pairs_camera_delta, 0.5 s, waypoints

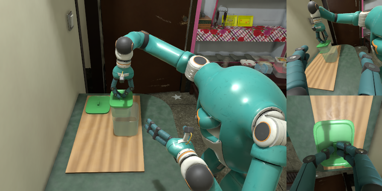R -96 -5 1062, -9 84 54, -99 -5 -9, 5, tips 0 -8 145, 12 13 146, -12 13 146. L 85 110 812, -27 -46 85, 92 15 37, 126, tips 0 75 145, 12 -74 147, -12 -74 147. Base. Camera 1578, 3 -84 -53

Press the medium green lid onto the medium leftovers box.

R: position x=+16 y=-5 z=+24 rotation rx=+0.4 ry=+0.4 rz=-0.6 grip=-5 thumb thumb_x=+0 thumb_y=+13 thumb_z=-6 index index_x=+0 index_y=-12 index_z=-5 middle middle_x=+0 middle_y=-12 middle_z=-5 | L: position x=+0 y=+0 z=+0
